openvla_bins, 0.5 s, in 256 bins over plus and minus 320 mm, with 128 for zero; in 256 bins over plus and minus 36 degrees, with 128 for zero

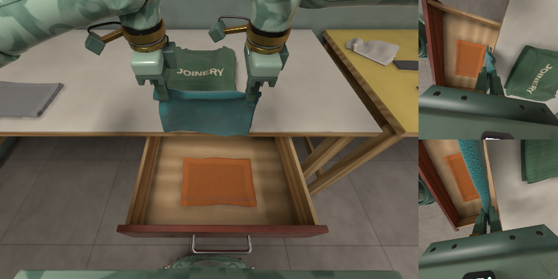R 97 -106 415, 0 51 86, 1 -86 51, 8. L -106 -110 415, 1 51 86, -2 -86 51, 8. Base. Head 0 55. Camera 1286, 0 -57 -82

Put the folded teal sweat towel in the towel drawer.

128 128 128 128 128 128 14 128 128 128 128 128 128 11 128 116 128 128 128
